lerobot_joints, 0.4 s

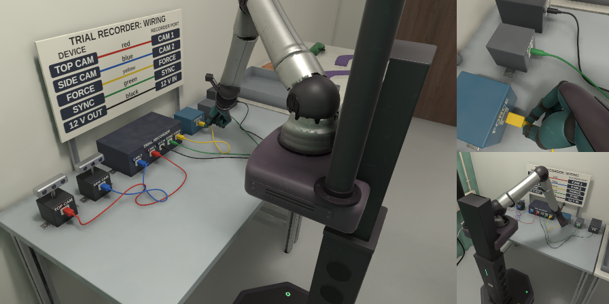R joints 36 61 1 93 18 -5 52, 556 -305 845, 51 32 -80, 0 -93 -38, 0, tips 15 40 125, 17 55 126, 6 44 72, -10 40 64, -21 39 58. Torso joints 774. Base. Camera -139 718 1502, 42 -73 -54, -85 -52 3
{"j1.pos": 35.9, "j2.pos": 60.7, "j3.pos": 1.2, "j4.pos": 93.4, "j5.pos": 17.8, "j6.pos": -4.9, "j7.pos": 52.2, "grip.pos": 0, "thumb_x.pos": 15.2, "thumb_y.pos": 40.1, "thumb_z.pos": 124.7, "index_x.pos": 16.8, "index_y.pos": 54.9, "index_z.pos": 126.1, "middle_x.pos": 6.5, "middle_y.pos": 43.8, "middle_z.pos": 72.0, "ring_x.pos": -9.8, "ring_y.pos": 40.4, "ring_z.pos": 64.4, "little_x.pos": -21.0, "little_y.pos": 39.2, "little_z.pos": 58.1, "t1.pos": 774.0, "forward.pos": 0.0, "left.pos": 0.0, "turn_left.pos": 0.0}

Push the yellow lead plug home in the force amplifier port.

{"j1.pos": 34.3, "j2.pos": 60.8, "j3.pos": 0.1, "j4.pos": 92.0, "j5.pos": 18.7, "j6.pos": -3.7, "j7.pos": 52.6, "grip.pos": 0, "thumb_x.pos": 18.1, "thumb_y.pos": 69.4, "thumb_z.pos": 110.5, "index_x.pos": 21.8, "index_y.pos": 24.9, "index_z.pos": 111.1, "middle_x.pos": 6.5, "middle_y.pos": 43.9, "middle_z.pos": 67.5, "ring_x.pos": -9.8, "ring_y.pos": 40.0, "ring_z.pos": 60.4, "little_x.pos": -20.0, "little_y.pos": 39.3, "little_z.pos": 55.1, "t1.pos": 774.0, "forward.pos": 0.0, "left.pos": 0.0, "turn_left.pos": 0.0}
